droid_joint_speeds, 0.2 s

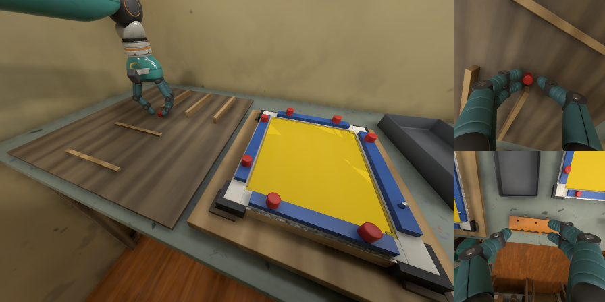R joints 87 109 -82 120 -76 79 -61, 334 -428 204, 0 0 -100, 1 -100 0, 60, tips 0 -39 145, 12 38 146, -12 38 146. L joints 70 48 -61 58 79 -82 -56, 580 316 30, 0 -1 -100, -22 98 -1, 25, tips 0 22 146, 12 -20 147, -12 -20 146. Torso joints 482. Base. Head 12 41. Camera 191 17 245, 74 15 -66, 20 -98 0

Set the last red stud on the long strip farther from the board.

[0.00, 0.00, 0.00, 0.00, 0.00, 0.00, 0.00, 0.53, 0.000, 0.000, 0.000, 0.000, 0.000, 0.000, 0.000, 0.000, 0.000, -0.01, -0.03, 0.00, -0.05, -0.01, 0.03, -0.02, 0.89, 0.000, -0.032, -0.001, 0.000, 0.026, 0.000, 0.000, 0.028, 0.000, 0.000, 0.000, 0.000, 0.00, 0.00, 0.00]
